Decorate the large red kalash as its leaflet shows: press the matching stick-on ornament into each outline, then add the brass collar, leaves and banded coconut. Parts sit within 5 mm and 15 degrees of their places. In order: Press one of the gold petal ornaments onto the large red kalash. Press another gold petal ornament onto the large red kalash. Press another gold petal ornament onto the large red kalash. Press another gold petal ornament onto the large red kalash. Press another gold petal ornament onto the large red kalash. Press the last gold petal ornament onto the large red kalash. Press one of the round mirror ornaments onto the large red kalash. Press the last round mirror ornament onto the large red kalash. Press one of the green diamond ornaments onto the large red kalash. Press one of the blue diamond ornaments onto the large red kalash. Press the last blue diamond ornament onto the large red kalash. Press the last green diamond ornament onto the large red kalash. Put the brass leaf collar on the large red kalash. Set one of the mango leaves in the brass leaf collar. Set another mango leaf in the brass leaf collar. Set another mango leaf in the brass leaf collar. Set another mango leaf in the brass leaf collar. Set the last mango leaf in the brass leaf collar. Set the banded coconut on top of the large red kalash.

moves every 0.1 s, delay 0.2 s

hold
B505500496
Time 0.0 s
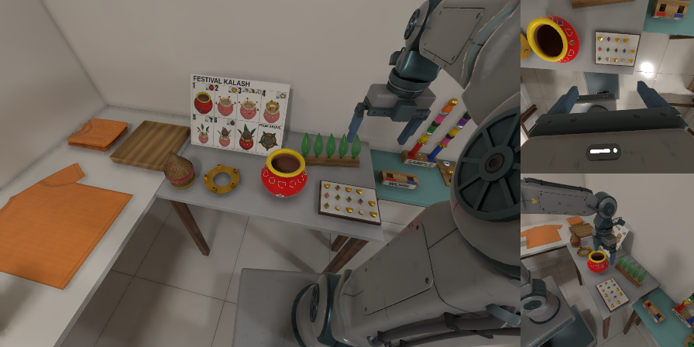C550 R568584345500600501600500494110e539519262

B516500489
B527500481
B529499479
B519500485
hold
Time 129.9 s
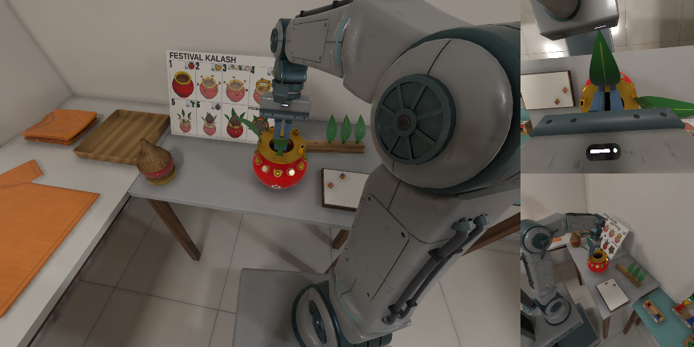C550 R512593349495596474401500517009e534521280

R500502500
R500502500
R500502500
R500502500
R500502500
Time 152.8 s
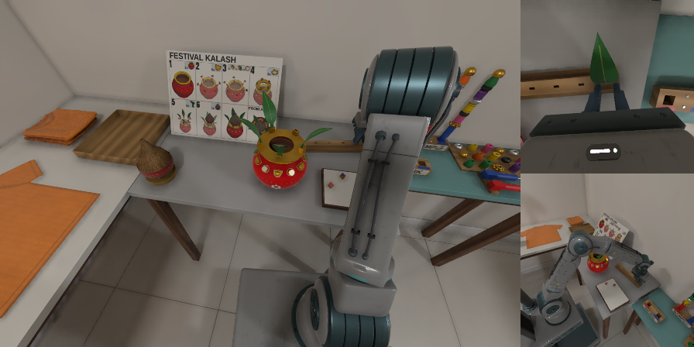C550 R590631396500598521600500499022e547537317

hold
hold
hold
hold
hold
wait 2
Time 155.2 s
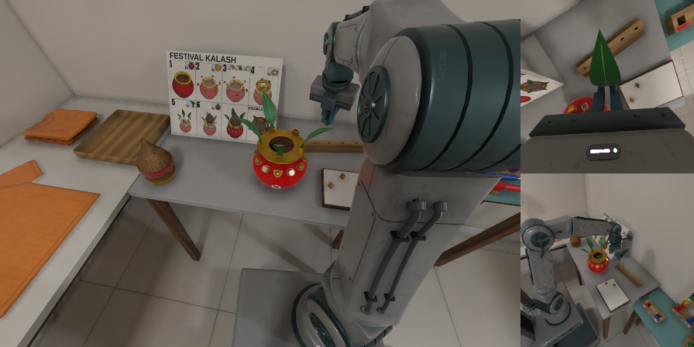C550 R547595379513597519584499445009e532522284

R455492482501513500500
R467501487500507500500
R482504493500503500500
hold
hold
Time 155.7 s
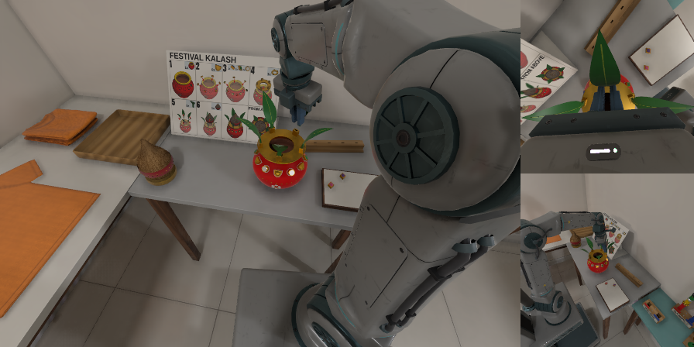C550 R524590370518597518569500427009e532520276

hold
hold
hold
R501500500
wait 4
R500502501
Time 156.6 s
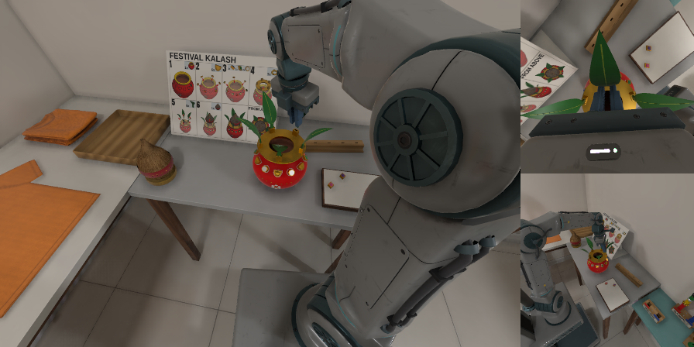C550 R524590370518597518569500427009e532520275

R499504501
R499506500
R499506500
R499506500
R500506500
R500506499
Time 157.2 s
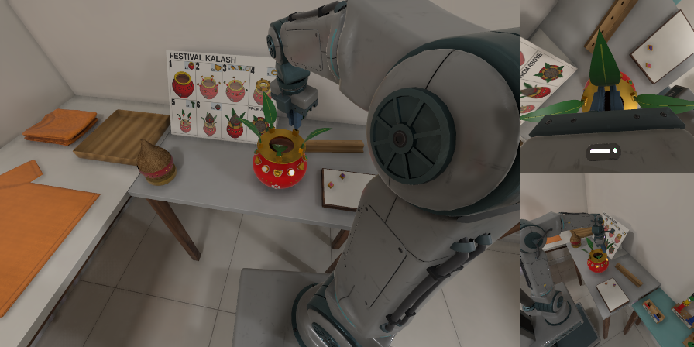C550 R524592371518597518569500427009e532520276

R500506500
R500506500
R500506500
R500505500
R500505500
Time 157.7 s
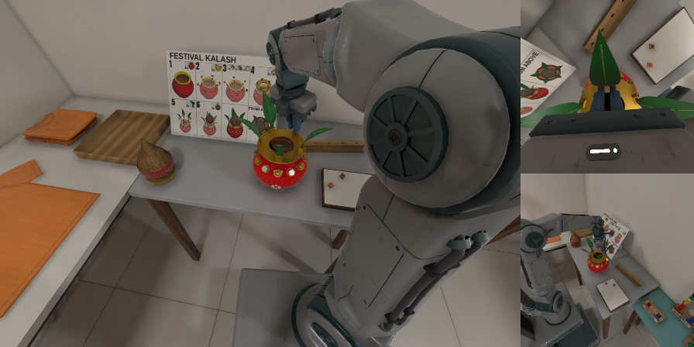C550 R524595371518597518569500427009e531520277

hold
hold
R500500500
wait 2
R500500500500500500514
R500500500500500500510
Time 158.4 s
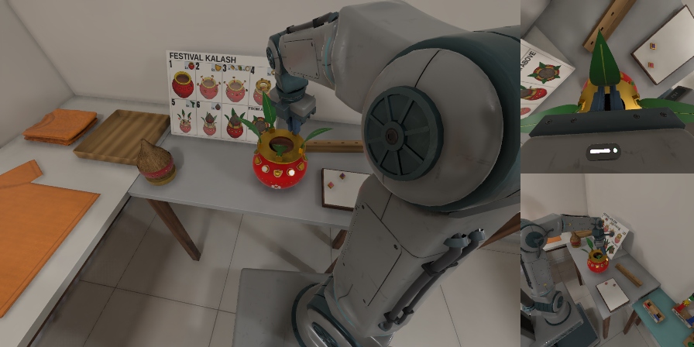C550 R524597371518597518569500427009e531520277

hold
hold
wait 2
R499493499
R496482496
R486471491499500501500
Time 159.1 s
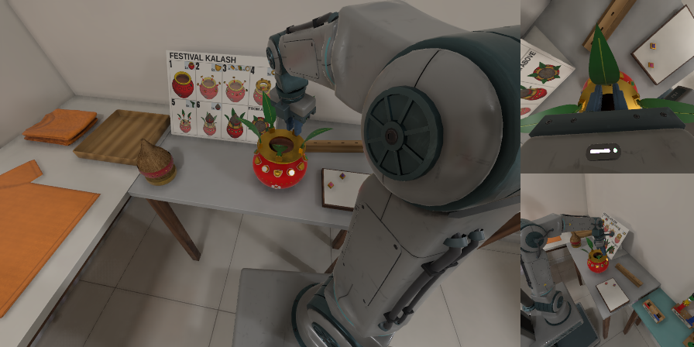C550 R523596370518597518569500427019e531520277

R471465485497500503500
R455468481495501506540
R443477480492501509540
R436489483491501511540
R432497488490501512540
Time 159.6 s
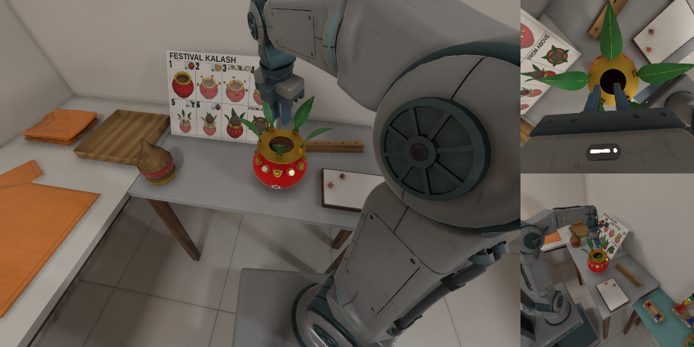C550 R510582364513598513568501427039e532520274

R430502491490502512540
R430506496489502512517
R431509501489501512500e465514527
R432512505490501512500e463517529
R432515509490502512500
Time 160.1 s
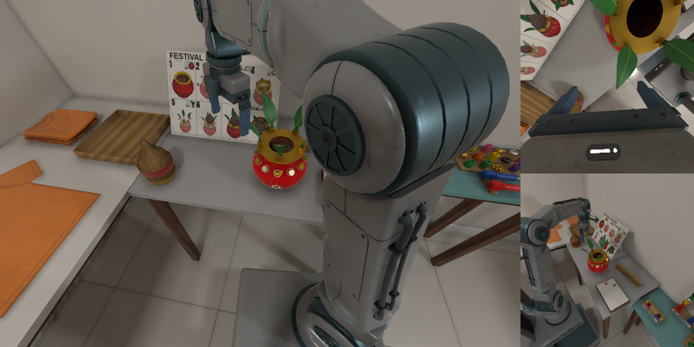C550 R472582359491599494566501425110e518524285

R434518512490502512500
R437522516490502512500
R438524518490501512500
R442528520490501512500
R446533521491502511500
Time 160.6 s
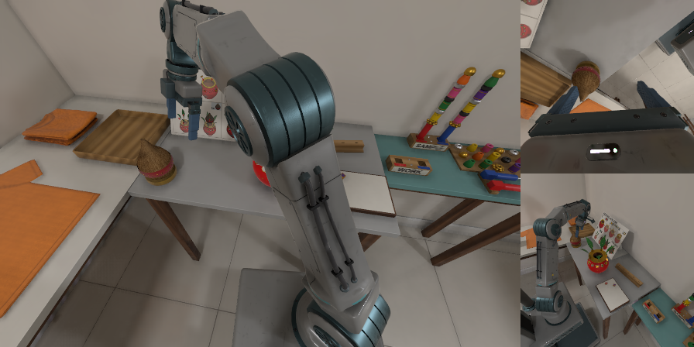C550 R440590365473593478564501423110e500537303

R456535518493502508500
R470533512496501505500
R484524506498501503500
R494511502
R499503501
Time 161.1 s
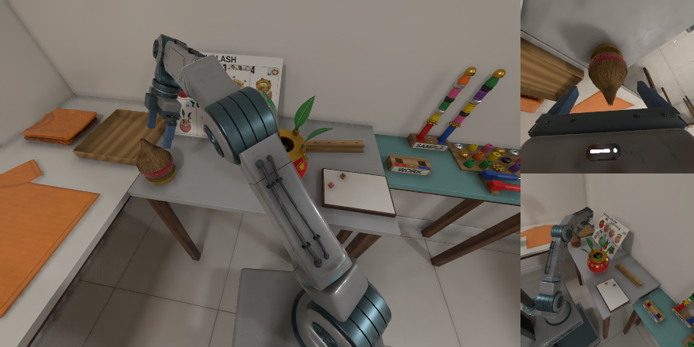C550 R420606372462587468563499423110e491553317

hold
hold
R499509495
R497519490
R493526487
R492526488
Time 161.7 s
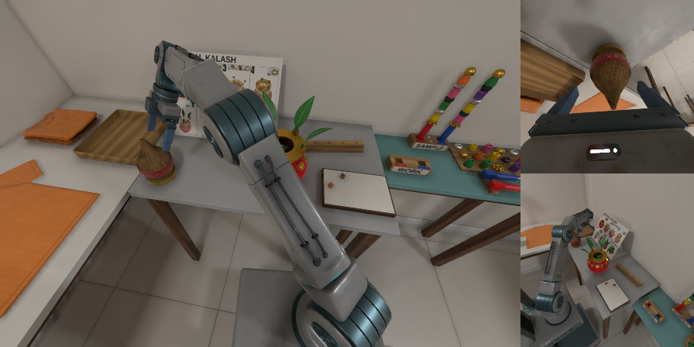C550 R419609371461587468563500422110e490552316

R491525489
R490523490
R491521492
R493517494
R496510497501500500500
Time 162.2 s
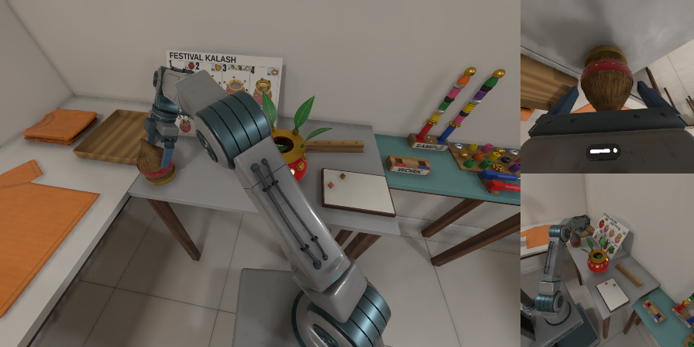C550 R415620366461587468563500422110e488552314

hold
R500500500
hold
R500499500500500500470
hold
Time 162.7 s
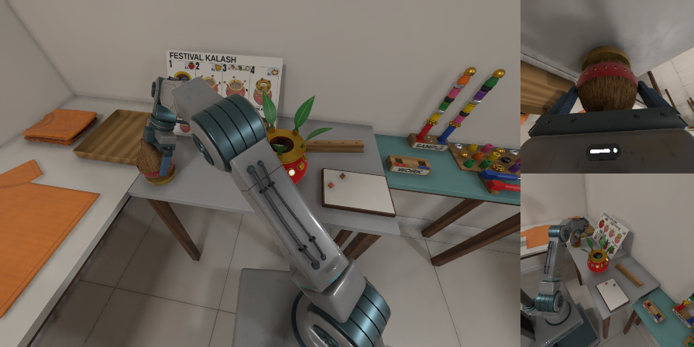C550 R413625364461587469563500422110e487553314

hold
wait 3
R500493500
R501482500e500497496
R505467502e504493495
R512454505500499501500e509490497
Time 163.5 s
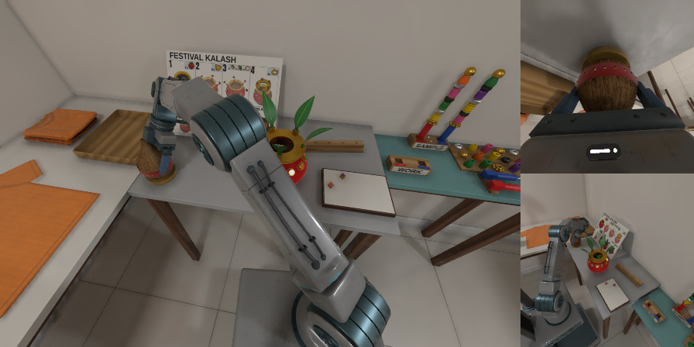C550 R413624364462587469563500422100e487553313

R522449510
R529449512
R534454512
R538456512500499500500
R541459511
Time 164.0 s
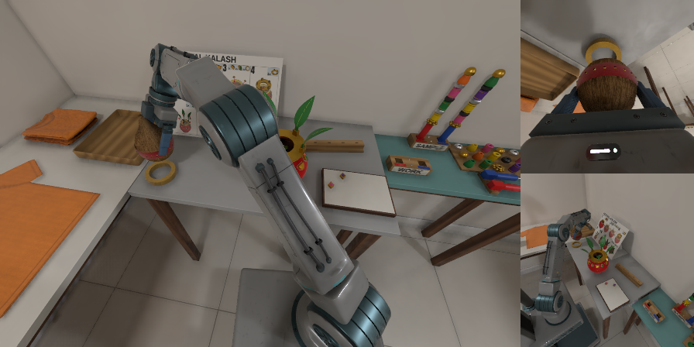C550 R423602368461587469564501423100e494547313

R543460509500498500500
R545463508
R546465507
R548467505499499500500
R550469503
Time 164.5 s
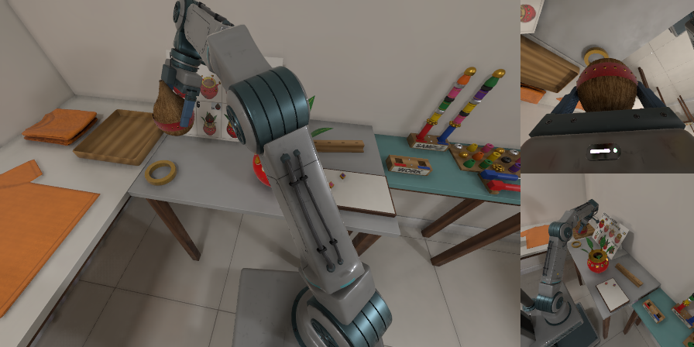C550 R441584372462587468565501424100e503542313

R552472501500499500500
R553475499500499500500
R554478496
R555482495500499500500
R556486491500498500500
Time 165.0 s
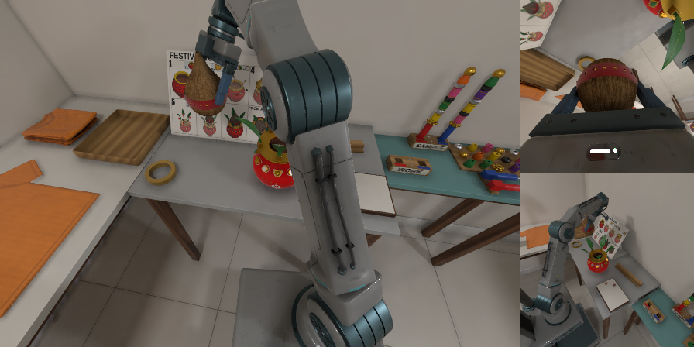C550 R469568373463587467566500425100e516535310

R556491489
R555498486
R554505484500499500500
R550516482
R543528482
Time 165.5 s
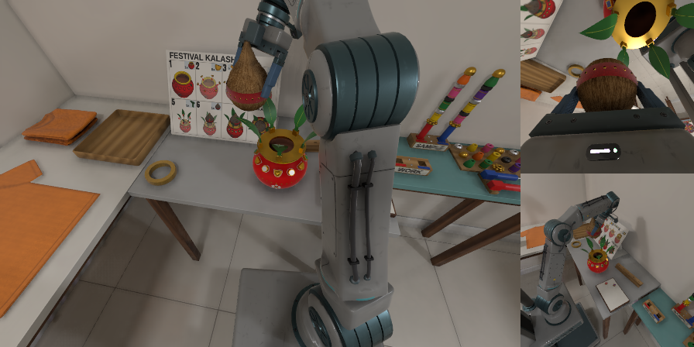C550 R497565368463587467568501426100e528528301

R532535485499499500500
R519533490e501497493
R509524496
R503511498
hold
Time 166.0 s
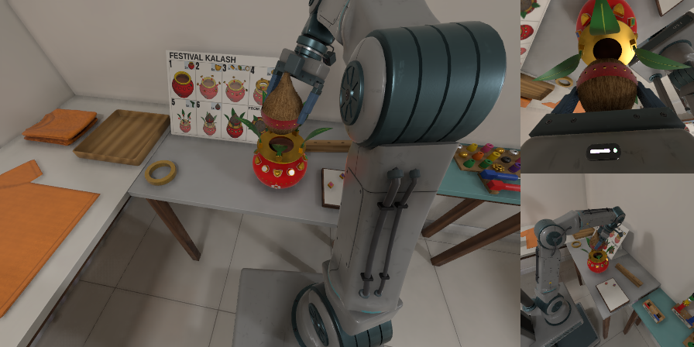C550 R513579361463586466569501427100e531525294

R500498500
hold
hold
hold
R501507500
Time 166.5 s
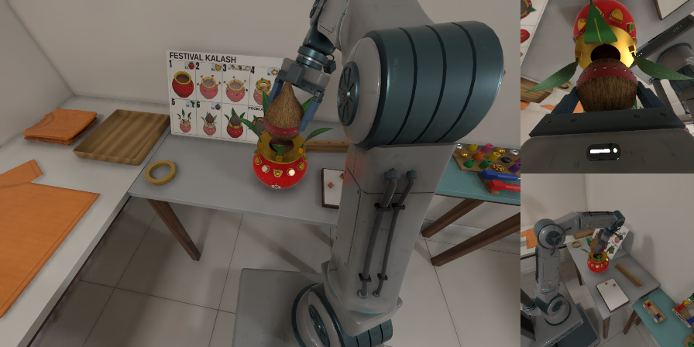C550 R514581361463587466569500427100e531525294

R501515500
R501519500
R500517500
R500514500
R501511500
R501507500
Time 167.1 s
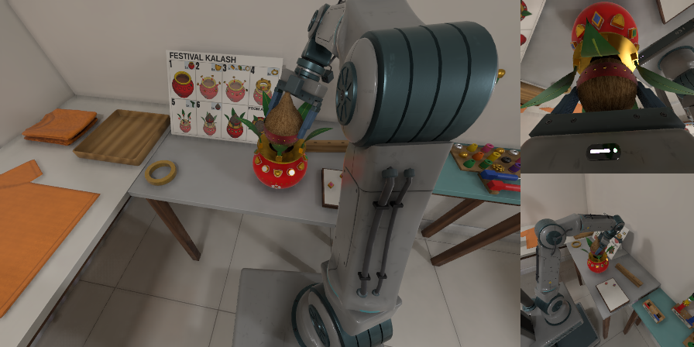C550 R514589361463586466569500427100e531525295

R501504499
hold
hold
hold
R500501500500500500514
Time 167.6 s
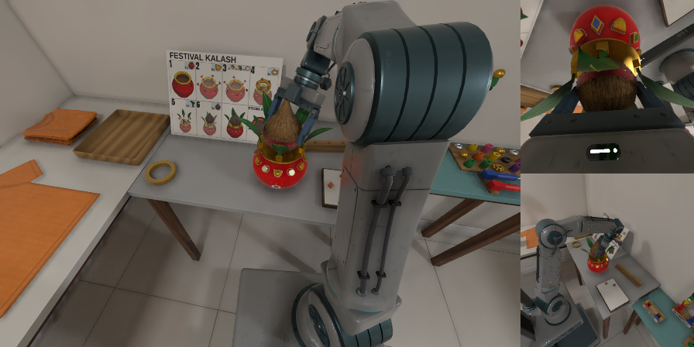C550 R514592361463586466569501427100e531525295

hold
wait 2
R501500500
hold
R501493500
R501481500
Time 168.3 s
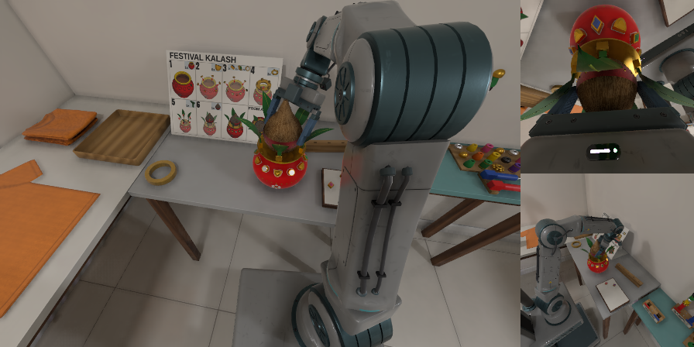C550 R514592361463586466569501427108e531525295

R502466501501500499500
R504456503503500497500
R512452508506500493500
R525451515511500489500
R533460519512500487500
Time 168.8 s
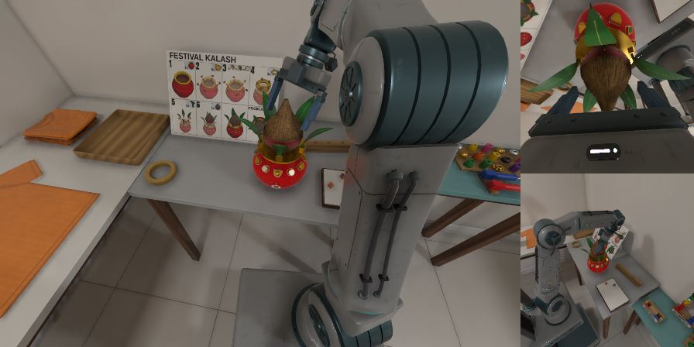C550 R516575363467589469569500427110e532524293

R532472518510500490500
R522486513505499494500
R511495507502500497500
hold
hold
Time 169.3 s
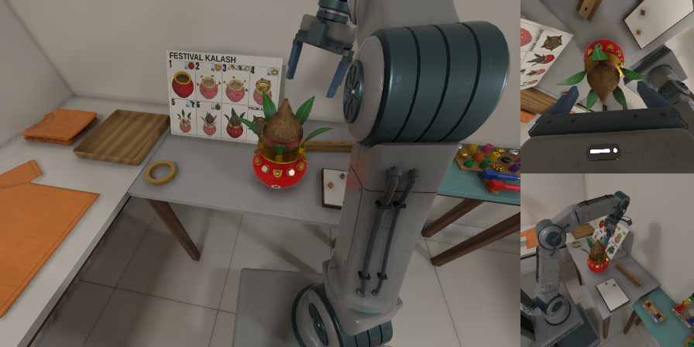C550 R528563370481596482569500428110e533525295

hold
hold
hold
hold
hold
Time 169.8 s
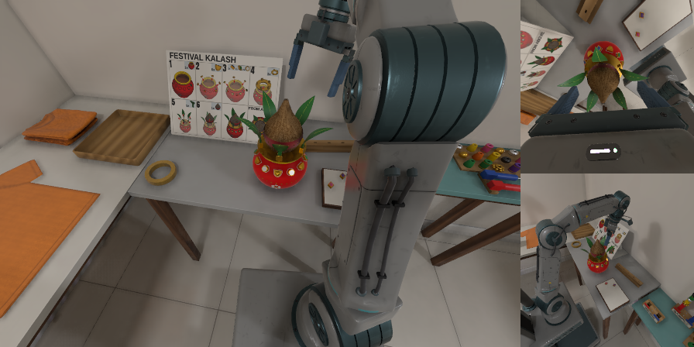C550 R528563370481597482569500427110e533525295

hold
hold
hold
hold
hold
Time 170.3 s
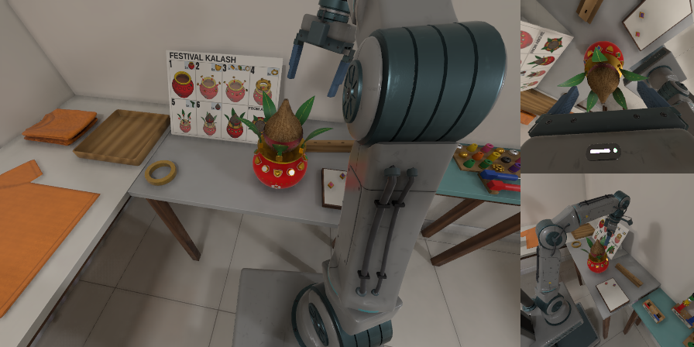C550 R528563370481597482569500427110e533525295

done
